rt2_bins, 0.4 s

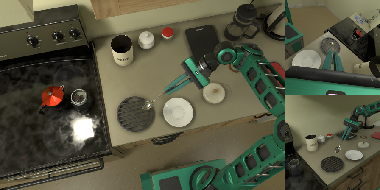R 692 59 165, -15 76 -63, 84 44 32, 10. Camera 415 236 1023, 31 -7 -95, -22 -98 0

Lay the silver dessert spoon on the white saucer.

0 114 66 92 115 172 146 255
